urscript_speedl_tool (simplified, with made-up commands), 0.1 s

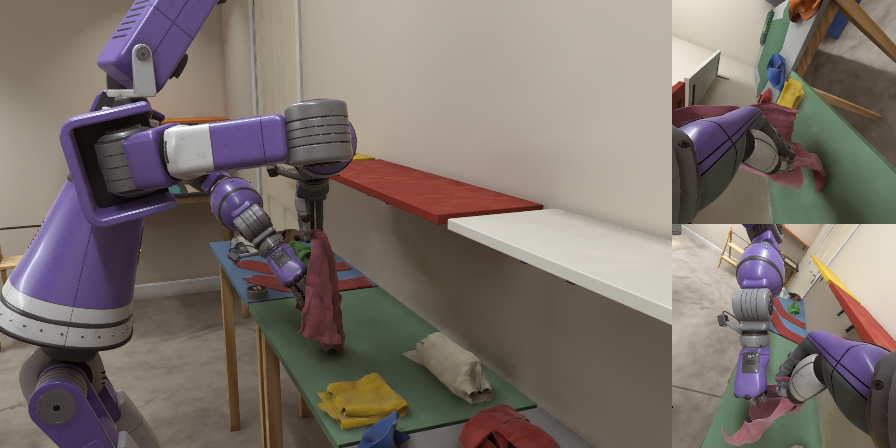R -69 326 1356, -1 100 1, -8 -1 100, 0, tips 14 40 123, 21 53 125, 4 54 124, -12 49 121. L -73 490 1388, 50 85 17, -35 2 94, 0, tips 15 -38 126, 23 -50 126, 4 -48 126, -13 -47 122. Base. Camera 605, 0 22 98, 100 2 0

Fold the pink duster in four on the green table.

right: speedl(in_tool([0.000, 0.000, 0.000, 0.00, 0.00, 0.00]), a=5)
right: rq_move(254)
right: set_thumb([0.000, 0.000, 0.000])
right: set_index([0.000, 0.000, 0.000])
right: set_middle([0.000, 0.000, 0.000])
right: set_ring([0.000, 0.000, 0.000])
left: speedl(in_tool([-0.008, 0.054, -0.008, -0.01, 0.07, 0.02]), a=5)
left: rq_move(255)
left: set_thumb([0.000, 0.000, 0.000])
left: set_index([0.000, 0.000, 0.000])
left: set_middle([0.000, 0.000, 0.000])
left: set_ring([0.000, 0.000, 0.000])
set_base([0.000, 0.000, 0.00])
